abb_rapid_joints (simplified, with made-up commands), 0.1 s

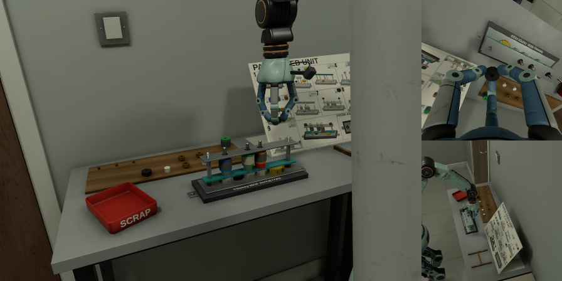R joints 4 19 112 0 42 -87, 431 -34 147, -1 -1 -100, 12 99 -1, 22, tips 0 -19 146, 17 10 146, -16 9 146. Torso joints 271. Base. Camera -199 371 357, 89 -32 -34, -36 -93 -7
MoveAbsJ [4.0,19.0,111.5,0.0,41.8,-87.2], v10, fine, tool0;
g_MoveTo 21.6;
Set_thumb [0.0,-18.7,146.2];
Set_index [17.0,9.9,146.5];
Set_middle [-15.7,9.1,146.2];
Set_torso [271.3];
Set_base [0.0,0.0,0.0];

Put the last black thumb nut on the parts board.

MoveAbsJ [1.5,25.4,103.8,-0.2,42.9,-77.3], v400, fine, tool0;
g_MoveTo 6.6;
Set_thumb [0.0,-7.3,141.1];
Set_index [0.0,0.5,137.4];
Set_middle [0.7,0.5,137.0];
